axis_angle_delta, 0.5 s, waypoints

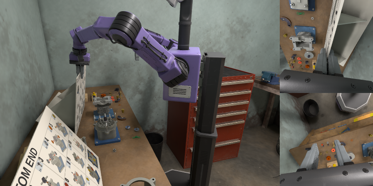R 420 -329 318, 0 0 -100, -39 92 0, 42. L 568 219 306, 21 -14 -97, 89 44 13, 7. Base. Camera 1 1001 534, 27 -90 -34, -96 -28 -1

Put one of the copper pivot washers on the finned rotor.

right position: 0.0 0.0 0.0
left position: 1.2 0.1 -0.3; rotation: -0.73 0.66 -0.18 3.2; gripper: 0.0
base: 0.0 0.0 0.0
